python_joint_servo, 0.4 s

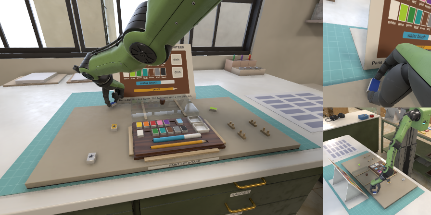R joints 27 47 32 -62 100, 382 -732 45, 15 -14 -98, -50 -87 5, 13, tips 15 28 124, 15 68 125, 6 43 70, -10 41 62. Torso joints 845. Camera 197 -80 337, -5 -90 -44, -100 4 1
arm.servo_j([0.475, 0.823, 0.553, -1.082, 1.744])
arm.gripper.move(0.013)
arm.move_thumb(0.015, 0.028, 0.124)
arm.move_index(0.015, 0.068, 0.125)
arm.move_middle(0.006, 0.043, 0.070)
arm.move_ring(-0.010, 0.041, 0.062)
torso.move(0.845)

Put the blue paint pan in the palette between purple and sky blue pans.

arm.servo_j([0.300, 0.888, 0.943, -1.351, 1.744])
arm.gripper.move(0.000)
arm.move_thumb(0.016, 0.039, 0.121)
arm.move_index(0.017, 0.057, 0.122)
arm.move_middle(0.006, 0.043, 0.066)
arm.move_ring(-0.010, 0.041, 0.058)
